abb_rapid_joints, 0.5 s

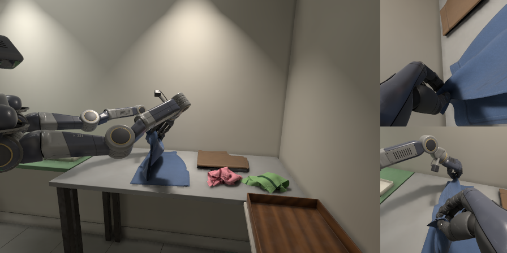R joints 9 91 -41 25 96 -96 -16, 614 -39 1025, -50 41 -76, 64 77 0, 0, tips 15 44 122, 23 58 126, 4 57 126, -12 50 122, -28 52 109. L joints 4 90 40 4 -32 -54 -38, 798 261 879, 9 24 -97, -92 39 1, 0, tips 17 -46 121, 16 -62 126, 4 -58 125, -12 -53 122, -28 -54 109. Torso joints 453. Base. Camera 164 -946 1259, 58 78 -21, 80 -59 2
T_ROB_R: MoveAbsJ [9.2,91.1,-41.1,24.7,96.4,-96.3,-16.0], vmax, fine, tool0;
T_ROB_R: g_MoveTo 0.0;
T_ROB_R: Set_thumb [14.8,44.0,122.3];
T_ROB_R: Set_index [23.5,57.8,126.2];
T_ROB_R: Set_middle [3.9,56.6,125.6];
T_ROB_R: Set_ring [-12.4,50.3,122.0];
T_ROB_R: Set_little [-28.1,51.7,109.4];
T_ROB_L: MoveAbsJ [4.3,89.8,39.9,3.9,-31.8,-54.3,-37.5], vmax, fine, tool0;
T_ROB_L: g_MoveTo 0.0;
T_ROB_L: Set_thumb [16.9,-45.9,121.3];
T_ROB_L: Set_index [15.7,-62.2,126.0];
T_ROB_L: Set_middle [4.0,-57.9,125.2];
T_ROB_L: Set_ring [-12.5,-52.9,122.1];
T_ROB_L: Set_little [-27.6,-54.1,109.4];
Set_torso [452.5];
Set_base [0.0,0.0,0.0];

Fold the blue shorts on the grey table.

T_ROB_R: MoveAbsJ [10.1,89.5,-40.9,29.2,96.4,-95.8,-13.3], vmax, fine, tool0;
T_ROB_R: Set_thumb [19.5,73.5,105.9];
T_ROB_R: Set_index [19.7,35.9,116.0];
T_ROB_R: Set_middle [4.7,44.9,120.2];
T_ROB_R: Set_ring [-12.3,50.7,121.9];
T_ROB_R: Set_little [-28.0,52.1,109.4];
T_ROB_L: MoveAbsJ [1.4,86.0,40.9,14.1,-30.5,-58.7,-41.3], vmax, fine, tool0;
T_ROB_L: Set_thumb [19.6,-72.0,106.3];
T_ROB_L: Set_index [19.7,-37.8,116.4];
T_ROB_L: Set_middle [4.6,-48.3,120.6];
T_ROB_L: Set_ring [-12.5,-52.8,122.1];
T_ROB_L: Set_little [-27.5,-54.6,109.4];
Set_base [7.2,-6.1,0.1];
